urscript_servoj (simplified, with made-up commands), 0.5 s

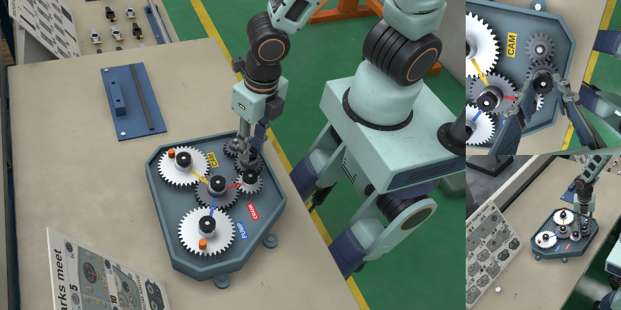R joints -12 9 -19 146 6 26 -127, 298 -32 101, 0 -1 -100, -91 -42 0, 31. Torso joints 405. Base. Camera 605 551 828, -27 -60 -75, -94 34 7
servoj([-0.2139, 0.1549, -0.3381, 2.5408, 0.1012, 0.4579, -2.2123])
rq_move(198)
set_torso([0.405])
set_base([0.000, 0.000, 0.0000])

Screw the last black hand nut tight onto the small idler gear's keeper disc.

rq_move(221)
